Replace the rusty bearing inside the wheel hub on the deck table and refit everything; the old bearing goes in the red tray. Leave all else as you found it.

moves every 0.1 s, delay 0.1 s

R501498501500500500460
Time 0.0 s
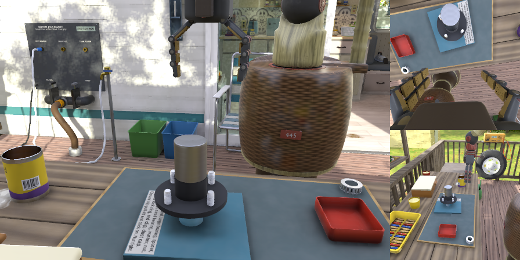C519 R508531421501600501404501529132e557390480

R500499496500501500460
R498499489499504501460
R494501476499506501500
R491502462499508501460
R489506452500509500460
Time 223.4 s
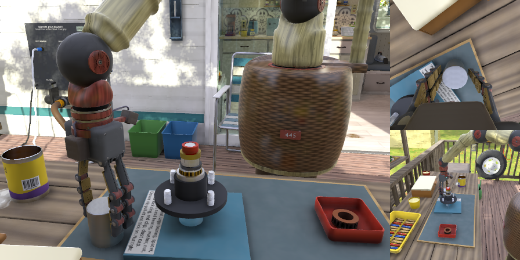C519 R459584373501600501416501554075e515452437

R501497501
R501498501500500500473
hold
hold
hold
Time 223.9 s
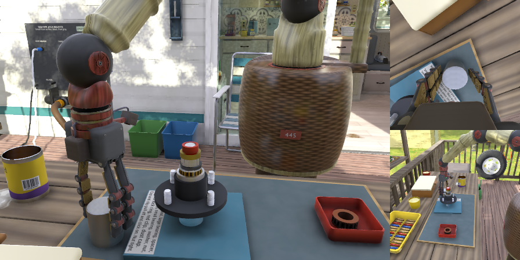C519 R458584373501600501416501554075e515453437

hold
hold
hold
hold
hold
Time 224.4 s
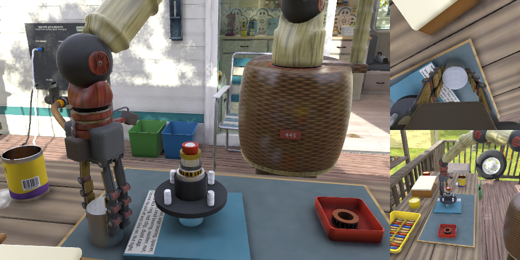C519 R458584373501600500416501554059e515453437

hold
hold
hold
R502493501
R502486501
R502471501
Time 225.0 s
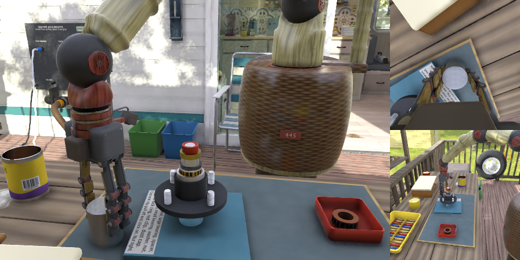C519 R459584373501600501416501554058e515453437

R504458502
R508447502
R514443504
R520444505
R525447506
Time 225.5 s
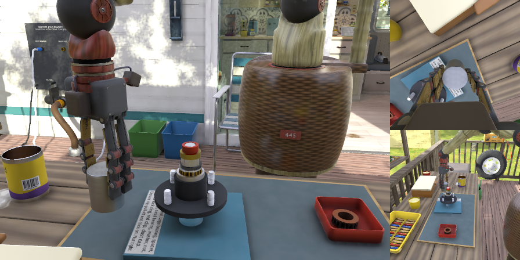C519 R461566373500600500416500554058e520437441

R531451507
R537455509
R543461510
R547467511
R549477512
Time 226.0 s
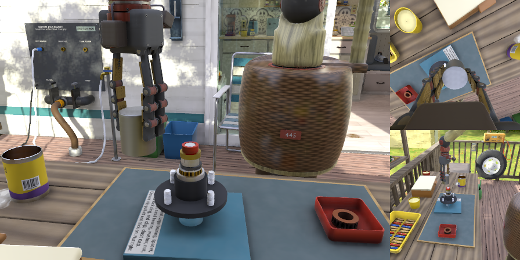C519 R478539377500600500416500554058e534416449

R547487512
R536498509
R521504505
R508505502
R502502501
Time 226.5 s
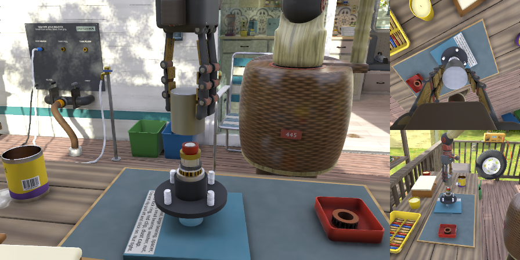C519 R498534382500600500416500554058e545406455

hold
hold
hold
hold
R501506500
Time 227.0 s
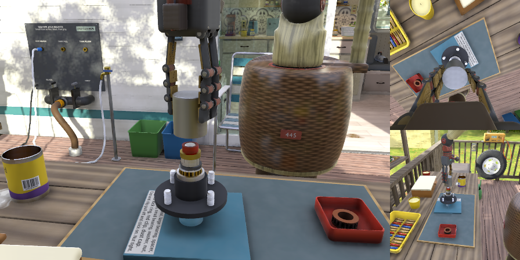C519 R498535382501600501416500554058e545406455

R501514500
R501525501
R500530501
R501531502
R501526501
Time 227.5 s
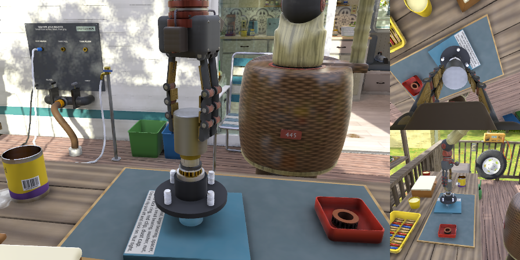C519 R498543382501600501416500554058e543411451

R501517501
R501509501
R501505501
R501507501
R501509501
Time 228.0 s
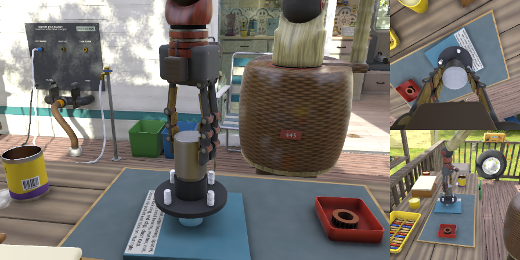C519 R498555382501600501416500554058e541416448

R501511501
R501514501
R501518501
R501519501
hold
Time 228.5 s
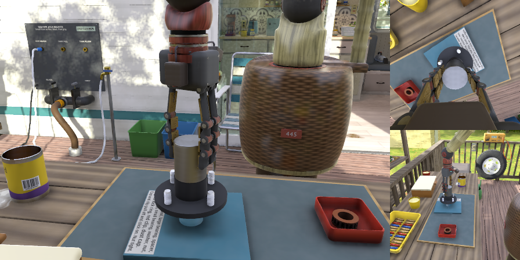C519 R498557382501600500416500554058e540418446

hold
R501513502
R501507502
R501502502
R502496502
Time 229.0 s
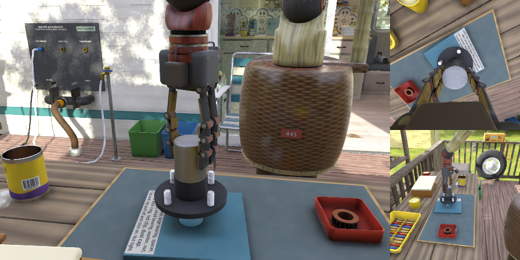C519 R498557382501600500416500554058e540418447

R502495502
hold
hold
R501497502500500500511
R501498502
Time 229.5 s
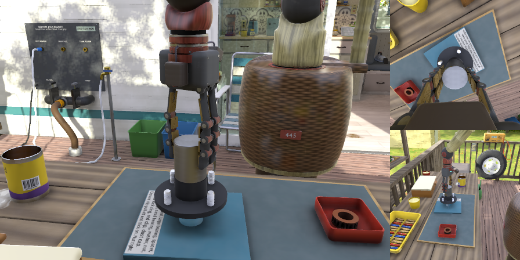C519 R498557382501600500416500554058e541416448

hold
R501498501
hold
hold
hold
